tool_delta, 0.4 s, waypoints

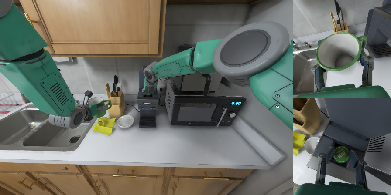R 12 314 603, -10 83 54, 98 -1 18, 41. L -278 330 459, 0 44 90, 100 0 0, 78. Base. Head 0 30. Camera 604, 0 50 86, 100 0 0

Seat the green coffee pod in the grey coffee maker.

R500500501500500500514 L501501500500501500490 B500500499 E500499
